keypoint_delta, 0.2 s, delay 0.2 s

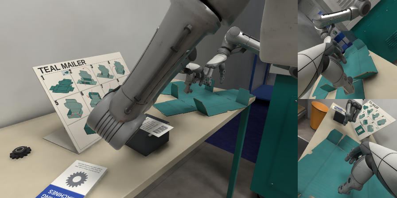R 341 274 949, 3 100 -6, -91 0 -42, 72, tips 10 0 134, 25 88 136, 6 88 135, -11 90 131. L 200 250 776, 21 94 27, -77 33 -55, 28, tips 15 -20 122, 16 -81 124, 7 -47 80, -11 -43 71. Base. Camera 372, 0 36 93, 100 1 0

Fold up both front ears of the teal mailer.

R491525502478500491523500511t503517500i500489500m500490500r500491500 L500500500t500500500i500500500m500500500r500500501 B500500500
